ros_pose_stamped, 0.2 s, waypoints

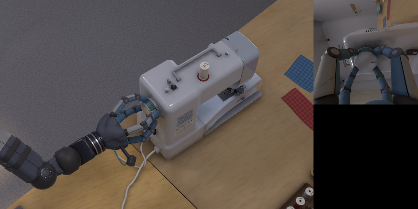R 389 333 230, 39 92 0, -72 30 -62, 60, tips 0 -38 146, 38 0 146, 0 38 147, -38 0 147. Base. Camera 791 -285 1434, -27 46 -85, 86 52 0
pose: {position: {x: 0.3892, y: 0.3334, z: 0.2305}, orientation: {x: -0.564, y: 0.427, z: 0.176, w: 0.684}}
gripper: {position: 0.0601}
thumb: {thumb_x: 0.0000, thumb_y: -0.0376, thumb_z: 0.1461}
index: {index_x: 0.0382, index_y: 0.0002, index_z: 0.1464}
middle: {middle_x: 0.0000, middle_y: 0.0385, middle_z: 0.1466}
ring: {ring_x: -0.0379, ring_y: 0.0000, ring_z: 0.1466}
base: {forward: 0.0000, left: 0.0000, turn_left: 0.000}

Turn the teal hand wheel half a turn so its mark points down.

pose: {position: {x: 0.3867, y: 0.3269, z: 0.2305}, orientation: {x: -0.563, y: 0.428, z: 0.176, w: 0.684}}
gripper: {position: 0.0605}
thumb: {thumb_x: 0.0000, thumb_y: -0.0386, thumb_z: 0.1451}
index: {index_x: 0.0391, index_y: 0.0002, index_z: 0.1454}
middle: {middle_x: 0.0000, middle_y: 0.0394, middle_z: 0.1456}
ring: {ring_x: -0.0388, ring_y: 0.0000, ring_z: 0.1456}
base: {forward: 0.0000, left: 0.0001, turn_left: 0.000}
